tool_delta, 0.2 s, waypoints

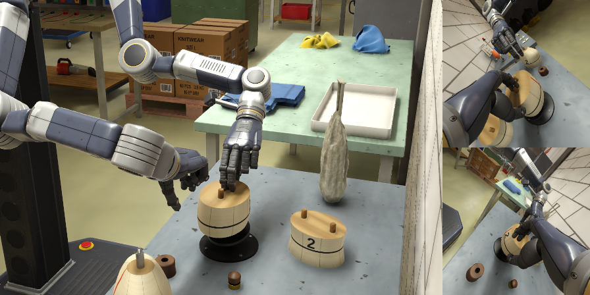R -74 490 927, 12 95 29, 36 -31 88, 39, tips 15 20 125, 24 74 125, 7 74 125, -10 40 66, -21 39 59. L 25 525 1050, -7 96 -27, 25 28 93, 50, tips 15 -18 124, 23 -84 125, 6 -82 125, -10 -41 65, -21 -40 59. Base. Camera 659, 0 39 92, 100 0 0

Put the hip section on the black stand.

R500500500501500500499i500499500m500499500r500500499l500500500 L500503503499500500498t500500500i500501500m500504500r500500500l500500500 B500500500
